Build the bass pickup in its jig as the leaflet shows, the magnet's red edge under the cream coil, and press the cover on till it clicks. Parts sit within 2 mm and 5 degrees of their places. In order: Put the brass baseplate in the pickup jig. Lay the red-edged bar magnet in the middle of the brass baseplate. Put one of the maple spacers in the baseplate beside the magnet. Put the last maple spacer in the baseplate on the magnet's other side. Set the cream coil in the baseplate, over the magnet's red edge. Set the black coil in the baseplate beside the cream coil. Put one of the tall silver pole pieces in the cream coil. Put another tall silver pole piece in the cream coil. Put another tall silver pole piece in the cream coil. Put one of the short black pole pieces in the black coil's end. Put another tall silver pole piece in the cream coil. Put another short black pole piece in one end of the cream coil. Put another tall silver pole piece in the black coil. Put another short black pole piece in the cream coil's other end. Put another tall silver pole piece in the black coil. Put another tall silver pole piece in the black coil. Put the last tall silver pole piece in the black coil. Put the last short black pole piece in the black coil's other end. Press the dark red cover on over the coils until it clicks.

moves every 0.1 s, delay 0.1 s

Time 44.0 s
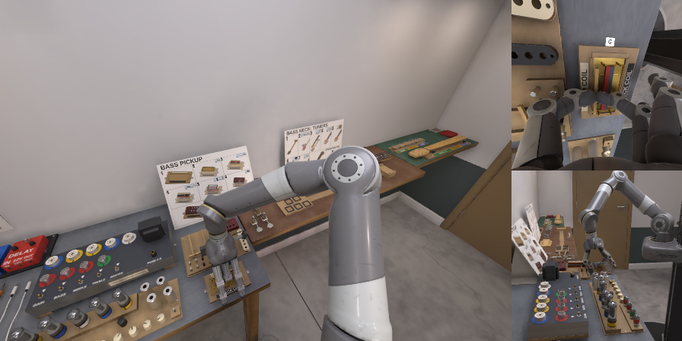C536 R473682343505598482543481411000t500487658i530597676m500508660r470594676e552564334

R502501502503500500500
R501501500506500501500
R500500499507500501500
R500500499506500501500
R500500499
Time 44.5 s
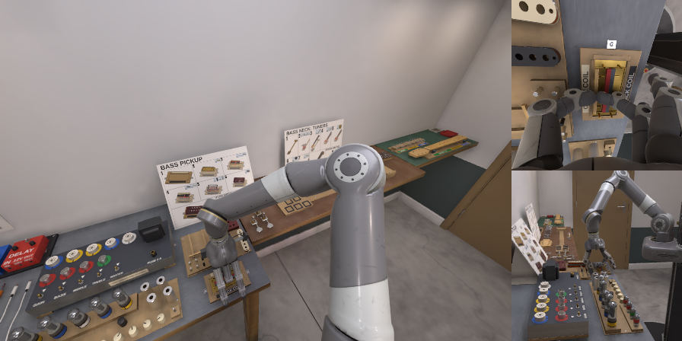C536 R473683344504600491543490410000t500487658i530597676m500508660r470594676e551560331

R500500499501500500500
hold
hold
Rt500503498m500495497
R500501500t500501499m500498499
R500500500t500499500m500501500
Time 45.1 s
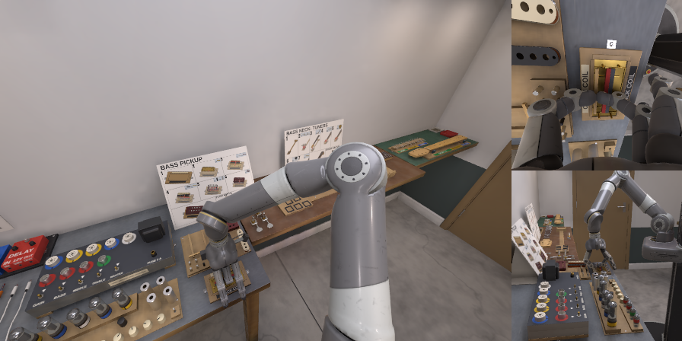C536 R473683343504600492543491410000t500487658i530597676m500508660r470594676e551560331

R500498500t500498500m500502500
R500493500t500495500i500505497m500507500r500506497
R499488501t500495500i500516491m500508500r500516491
R490486508498500499500i500520487m500506500r500520488
R478486516496500498500i500519487r500519488
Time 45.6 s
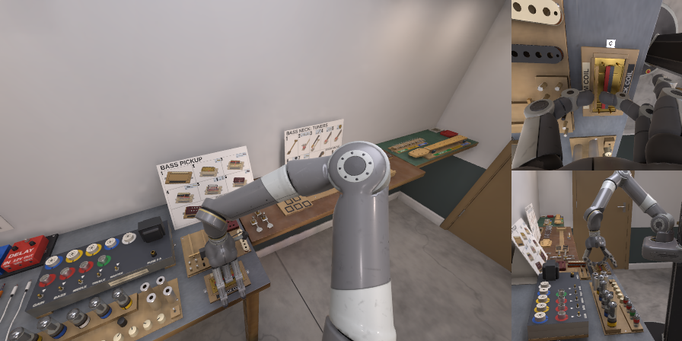C536 R471678345504600491543490410010t500482658i530610668m500516660r470608669e550559330

R466492525493500496500i500513490r500515489
R459498530492500495500i500508493
R458501530492500496500i500504496r500506495e455535525
R462501527493500497500
R469502522495500497500i500502499
